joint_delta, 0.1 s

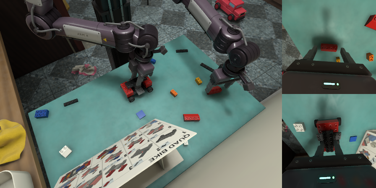R joints -9 19 -40 111 -11 -103 -35, 296 -109 83, -1 -26 -97, 100 -4 0, 31. L joints 11 -1 -7 76 4 -87 -17, 508 178 45, 0 0 -100, -34 -94 0, 80. Torso joints 821. Base. Camera 627 -283 644, -41 24 -88, 54 84 -2

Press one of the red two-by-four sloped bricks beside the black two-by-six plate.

R501500501498500500499489 L501500500495501504502500 B500500500
